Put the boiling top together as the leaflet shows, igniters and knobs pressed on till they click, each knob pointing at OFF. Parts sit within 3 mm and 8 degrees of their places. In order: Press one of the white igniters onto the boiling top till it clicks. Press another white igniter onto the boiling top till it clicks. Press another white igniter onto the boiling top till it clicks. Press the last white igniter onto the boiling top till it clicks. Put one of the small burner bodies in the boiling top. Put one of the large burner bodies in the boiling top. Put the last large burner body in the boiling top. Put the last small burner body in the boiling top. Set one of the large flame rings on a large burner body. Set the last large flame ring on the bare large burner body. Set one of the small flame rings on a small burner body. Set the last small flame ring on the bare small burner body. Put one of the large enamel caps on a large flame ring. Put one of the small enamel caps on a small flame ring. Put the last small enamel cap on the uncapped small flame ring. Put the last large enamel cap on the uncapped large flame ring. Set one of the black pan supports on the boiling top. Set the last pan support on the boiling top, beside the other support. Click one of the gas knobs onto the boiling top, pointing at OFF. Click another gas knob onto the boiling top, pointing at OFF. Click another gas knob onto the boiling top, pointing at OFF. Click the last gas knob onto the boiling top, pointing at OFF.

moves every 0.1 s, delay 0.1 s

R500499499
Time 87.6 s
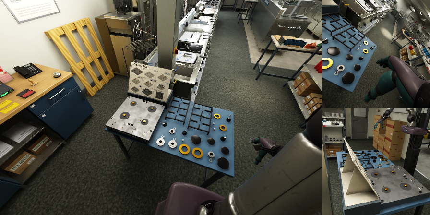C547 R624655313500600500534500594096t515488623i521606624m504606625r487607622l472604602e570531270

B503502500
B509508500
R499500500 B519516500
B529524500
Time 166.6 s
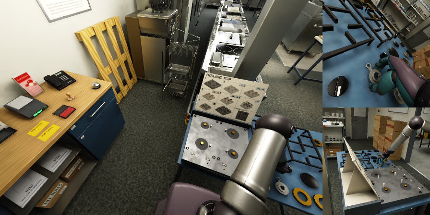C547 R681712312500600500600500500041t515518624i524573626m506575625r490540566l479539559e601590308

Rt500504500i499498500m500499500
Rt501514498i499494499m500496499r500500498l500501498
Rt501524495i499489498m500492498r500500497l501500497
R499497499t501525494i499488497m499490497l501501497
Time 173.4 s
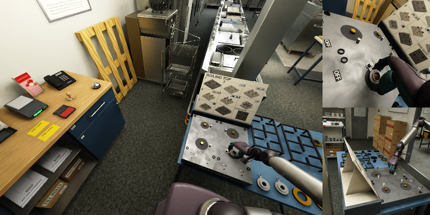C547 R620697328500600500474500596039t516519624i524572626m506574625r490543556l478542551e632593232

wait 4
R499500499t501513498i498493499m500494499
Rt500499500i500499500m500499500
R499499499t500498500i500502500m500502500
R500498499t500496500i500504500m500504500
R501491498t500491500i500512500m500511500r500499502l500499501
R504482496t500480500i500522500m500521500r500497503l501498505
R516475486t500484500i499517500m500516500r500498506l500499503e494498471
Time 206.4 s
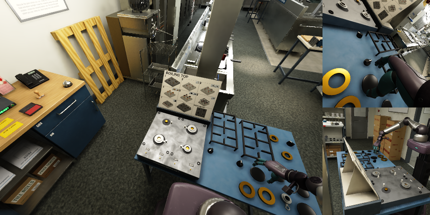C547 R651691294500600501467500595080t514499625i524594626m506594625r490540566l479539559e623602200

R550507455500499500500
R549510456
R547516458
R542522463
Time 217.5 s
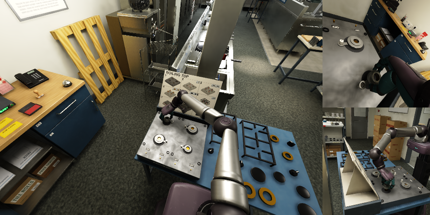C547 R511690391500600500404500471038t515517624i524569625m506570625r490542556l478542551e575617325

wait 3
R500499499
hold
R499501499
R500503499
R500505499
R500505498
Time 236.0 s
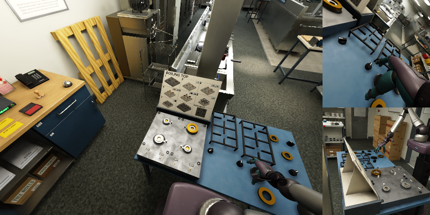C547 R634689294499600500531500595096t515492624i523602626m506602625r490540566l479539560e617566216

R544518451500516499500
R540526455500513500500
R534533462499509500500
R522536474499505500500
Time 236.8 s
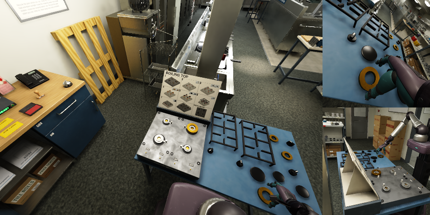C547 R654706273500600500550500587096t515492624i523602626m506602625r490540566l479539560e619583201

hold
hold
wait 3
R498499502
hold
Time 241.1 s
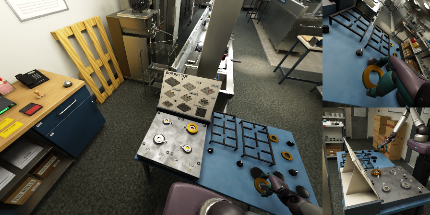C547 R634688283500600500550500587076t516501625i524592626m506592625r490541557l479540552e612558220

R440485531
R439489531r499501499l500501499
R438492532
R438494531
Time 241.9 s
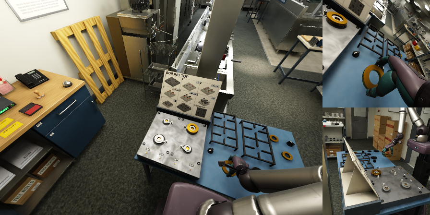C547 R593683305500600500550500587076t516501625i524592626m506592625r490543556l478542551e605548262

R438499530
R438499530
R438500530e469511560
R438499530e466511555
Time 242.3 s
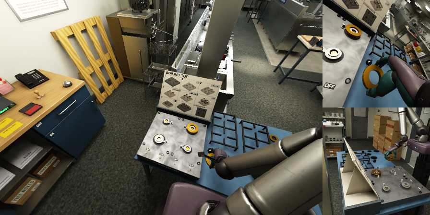C547 R573683315500600500550500587076t516501625i524592626m506592625r490543556l478542551e597551283

R438499530e464512550
R439499530e461511545
R439499530e459511540
R439499530e459512535
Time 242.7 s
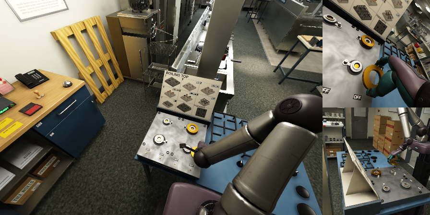C547 R552683325500600500550500587076t516501625i524592626m506592625r490543556l478542551e584555299

R439499531e460513532
R439499531e461515529
R439499531e462516527
R439500530e462518525
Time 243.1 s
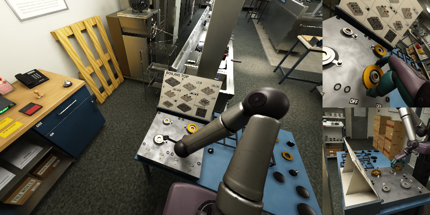C547 R531683336500600500550500587076t516501625i524592626m506592625r490543556l478542551e571560309

R439501530e462520523
R440501530e462520521
R441502530e462523520
R443504529t500528499m500485499r500501500
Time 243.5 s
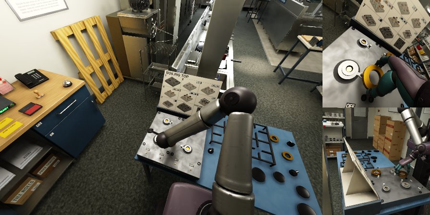C547 R511684346501600500550500587076t516501625i524592626m506592625r490543556l478542551e558567317

R452508523
R467513516
R483513508
R494509503
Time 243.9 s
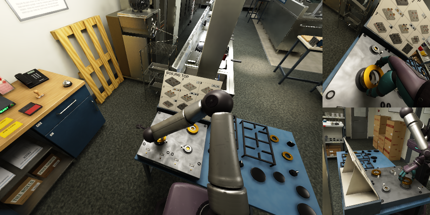C547 R497689353500600500550500587076t515501625i524592626m506592625r490543556l478542551e549574321

hold
hold
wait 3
R502498498
R502498497
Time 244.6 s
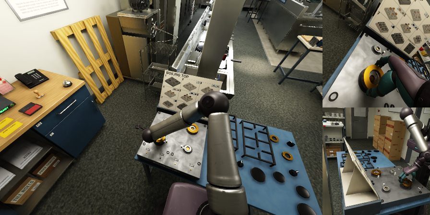C547 R497689353500600500550500587076t515501625i524592626m506592625r490543556l478542551e548575322

hold
hold
hold
R502502498
R502505498
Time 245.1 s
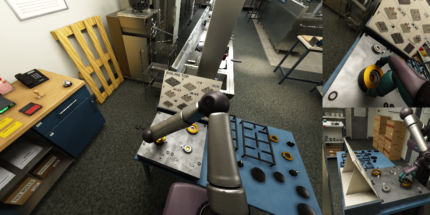C547 R497689353500600500550500587076t515501625i524592626m506592625r490543556l478542551e548575322

R502505497
hold
hold
hold
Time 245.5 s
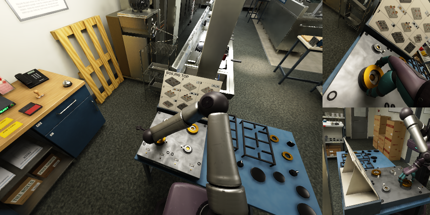C547 R498691353500600500550500587076t515501625i524592626m506592625r490543556l478542551e548576322

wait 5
R500499500
R499500501
R499502500
R500504500
R500505499
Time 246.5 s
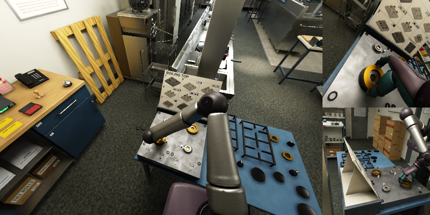C547 R497692353500600500550500587076t515501625i524592626m506592625r490543556l478542551e547577323

R501505499
hold
hold
hold
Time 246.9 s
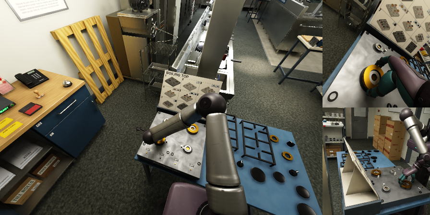C547 R497693353500600500550500587076t515501625i524592626m506592625r490543556l478542551e547578323

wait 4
Rt500514501i500493501m500492500
Rt500499500i500499500m500499500
Rt500498500i500502500m500502500
R501498499t500497500i500504500m500504500
R504492498t500493500i499508500m500509500r500499502l500499501
R511485498t500493499i500508500m500508500r500498505l501498505
R529482496t500496500i500505500r500499504l500499504
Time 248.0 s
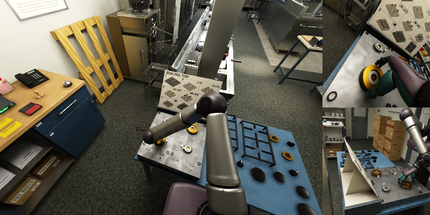C547 R499692353500600500550500587094t515493624i524601626m506601626r490542558l478541552e548576322

R547483494i500501500m500501500r500497504l501498504
R561488492r500498504l501499504e545478484
R568491491l501499504
R570495491
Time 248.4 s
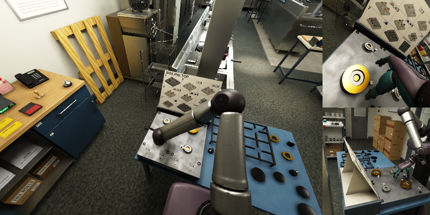C547 R516687351500600500550500587095t515492624i524602626m506602626r490540564l479539558e561568317

R570496491r500500502
R570497491l500500501
R570497491e543484471
R571498491r500501501e542486470
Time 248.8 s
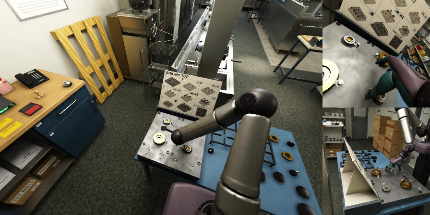C547 R539686349500600500550500587095t515492624i524602626m506602626r490540565l479539559e576562309

R571498491e541488468
R570499491e538489467
R570499491e535490466
R569499491e532492466
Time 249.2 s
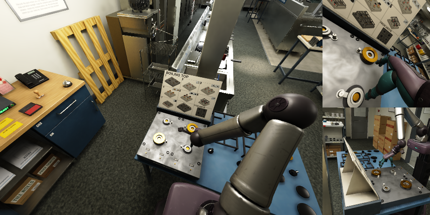C547 R563686347500600500550500587095t515492624i524602626m506602626r490540566l479539560e589558298

R566499492e529493467
R554499493e523496473
R540499495
R524499496
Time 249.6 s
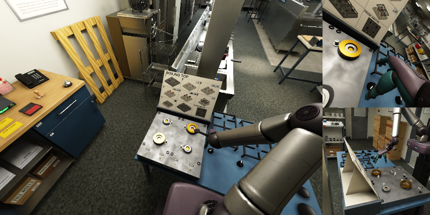C547 R582686345500600500550500587095t515492624i524602626m506602626r490540566l479539560e597556288

hold
hold
hold
hold
hold
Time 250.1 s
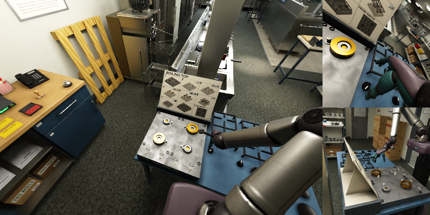C547 R585686344500600500550500587095t515492624i524602626m506602626r490540566l479539560e598556287

hold
R499500500
hold
R499500500
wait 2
B501497500
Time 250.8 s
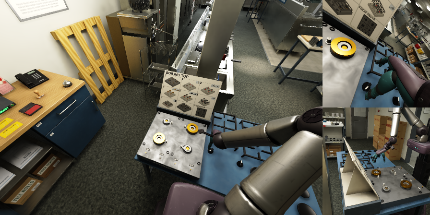C547 R585686345500600500550500587095t515492624i524602626m506602626r490540566l479539560e598556287

B503487500
B507472500
B510458500
B513447500
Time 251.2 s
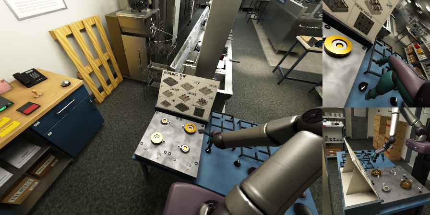C547 R586686345500600500550500587095t515492624i524602626m506602626r490540566l479539560e600556287

B515441500
R499499499 B516439500
B515442500
B513448500
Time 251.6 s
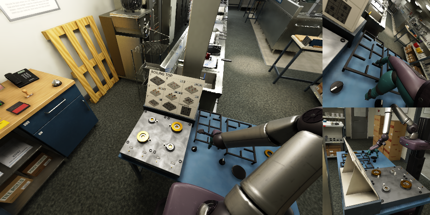C547 R585686345500600500550500587095t515492624i524602626m506602626r490540566l479539560e598556287

B510458500
B507471500
B503486500
hold
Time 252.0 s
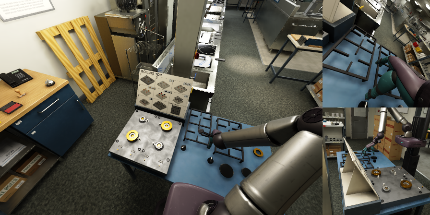C547 R584686345500600500550500587095t515492624i524602626m506602626r490540566l479539560e597556288

hold
hold
hold
hold
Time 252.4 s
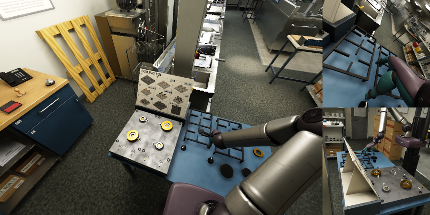C547 R585686345500600500550500587095t515492624i524602626m506602626r490540566l479539560e599556287

hold
hold
R509499498
R520499497
R537499495
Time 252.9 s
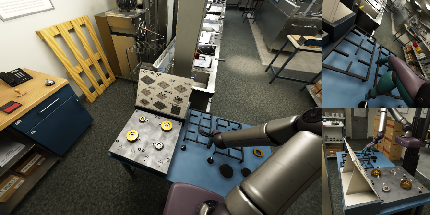C547 R586686345500600500550500587095t515492624i524602626m506602626r490540566l479539560e599556286

R549500494
R560500493
R564499492e522504472
R566499492
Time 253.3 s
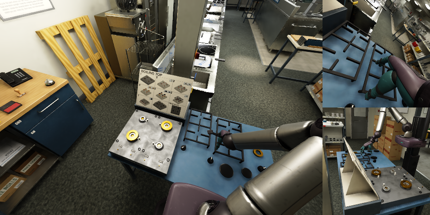C547 R602686343500600500550500587095t515492624i524602626m506602626r490540566l479539560e605556279

R567500492
R567501492
R567502492
R566503492
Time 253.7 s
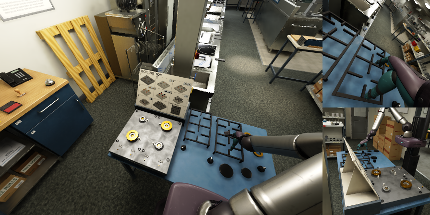C547 R625686341500600500550500587095t515492624i524602626m506602626r490540566l479539560e611559271

R566505492
R565507492
R565510492
R564514492
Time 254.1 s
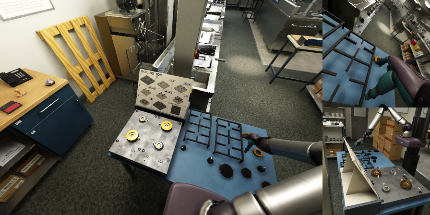C547 R647688339500600500550500587095t515492624i524602626m506602626r490540566l479539560e618565267

R562520493
R555528494
R545535495
R528536496
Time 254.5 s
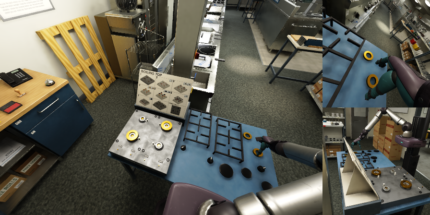C547 R668696337500600500550500587095t515492624i524602626m506602626r490540566l479539560e625579265

R513530498
R503519499
hold
hold
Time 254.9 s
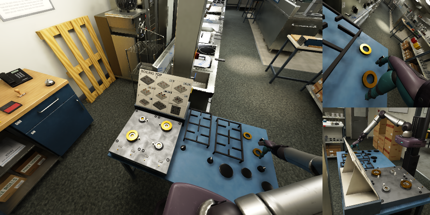C547 R673706337500600500550500587095t515492624i524602626m506602626r490540566l479539560e628587264

hold
hold
hold
hold
hold
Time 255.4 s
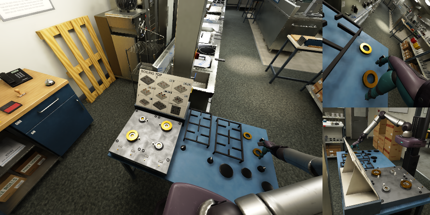C547 R673706336500600500550500587095t515492624i524602626m506602626r490540566l479539560e629587264

R498498500
hold
hold
hold
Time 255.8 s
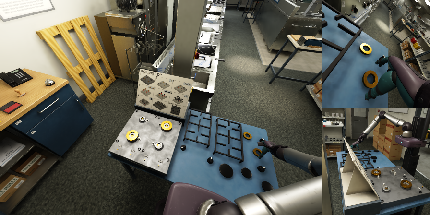C547 R673706337500600500550500587095t515492624i524602626m506602626r490540566l479539560e629587265

R499505499
R499511498500499500500
R499517498
R499517498
R499512499
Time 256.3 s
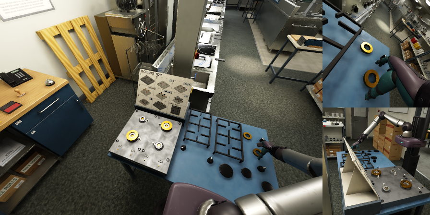C547 R673710336500600500549500587095t515492624i524602626m506602626r490540566l479539560e630591264

hold
hold
hold
Rt500505500i500497500m500496500
hold
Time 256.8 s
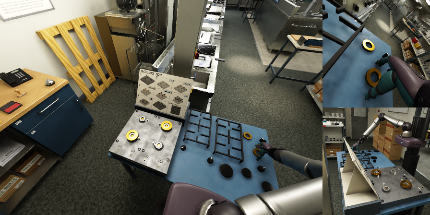C547 R673712336500600500549500587095t515492624i524602626m506602626r490540566l479539560e630593264

Rt500505500i500497500m500496500
Rt500504500i500497500m500496500
Rt500505500i500496500m500496500
Rt500505500m500495500
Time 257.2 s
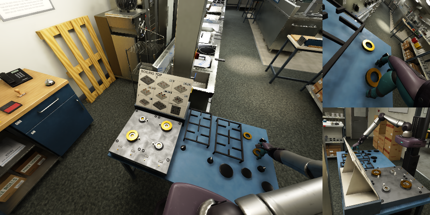C547 R673712336500600500549500587083t515499624i524597626m506596626r490540566l479539560e630593264

Rt500505500i500497500m500495500
Rt500505500i500497500m500495500
Rt500505500i500497500m500495500
Rt500504500i500497500m500495500
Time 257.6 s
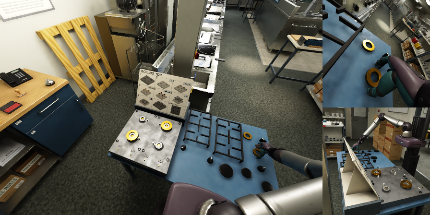C547 R673712336500600500549500587071t515505624i524592626m506590626r490540566l479539560e630593264

Rt500504500i500497500m500495500
Rt500504500i500497500m500495500
Rt500504500i500497500m500495500
Rt500504500i500497500m500495500
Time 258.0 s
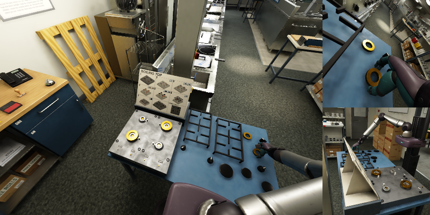C547 R673712336500600500549500587062t515510624i524589626m506584626r490540566l479539560e630593264

Rt500499500i500497500m500495500
Ri500497500m500499500
Ri500496500
hold
Ri500496500
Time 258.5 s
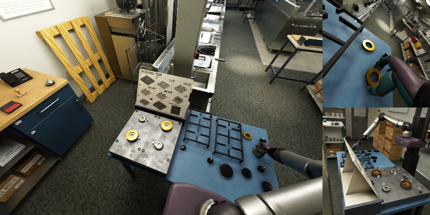C547 R673712336500600500549500587059t515509624i524584626m506582626r490540566l479539560e630593264

Ri500496500
Ri500496500
Ri500495500
Rt500506500i500498499m500497499
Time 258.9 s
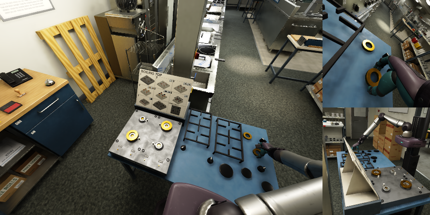C547 R673712336500600500549500587057t515509624i524580626m506581626r490540566l479539560e630593264

Rt501517499i499494499m500492498r500500497l500501498
Rt501527496i499489498m500488497l501500497
R499499499t501528495i499487498m500487497r500500497l501501497
R499498499t501528495i499485498m500485497r500500497l501501498
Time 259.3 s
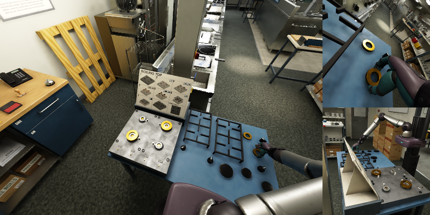C547 R673712336500600500549500587053t515512624i524579625m506580625r490540563l479539557e630593264

R499490499i499484498r500500497l501500498
R497479500r500500497l500500498
R491463500t502528494r500500497l500500498
R481452500
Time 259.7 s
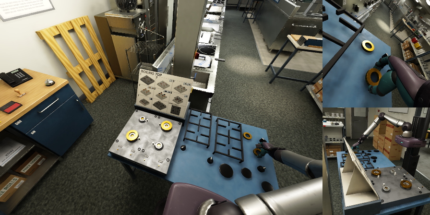C547 R673709336500600500549500587052t515512625i524578626m507579625r490540560l479540555e629588264

R467448500t503529494i498486497r500501497l500501498
R455452501
R444461501
R438469501r500501499l500501499
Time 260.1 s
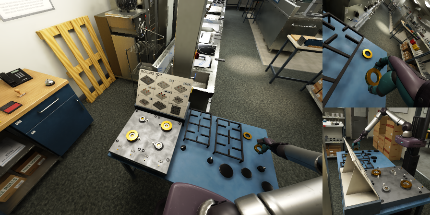C547 R662692337500600500549500587052t515512624i524578625m507579625r490541557l479541552e621570263

R434477501
R432482502e476470506
R431487502r499501499l500500499
R431490501
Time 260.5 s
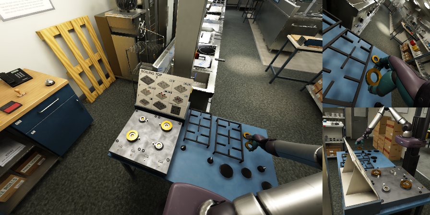C547 R640685337500600500549499587052t516512624i524578625m507579625r490542557l478542551e613559265

R431493501
R431495501
R430497501
R430499501e483493522
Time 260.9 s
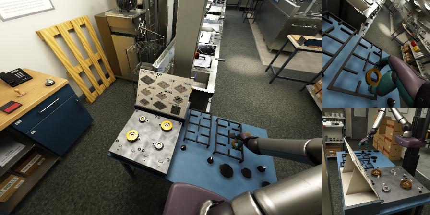C547 R617682338500600500549500587052t516512624i524578625m507579625r490542556l478542551e607553270

R430499501e483496524
R431500501e483498527
R431499501e480500530
R431499501e477501533
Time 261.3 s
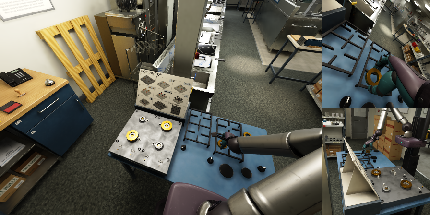C547 R594682338500600500549500587052t516512624i524578625m507579625r490542556l478542551e601552279

R431499501e476503535
R430500501e474506537
R430500501e472508538
R431500501e469510538
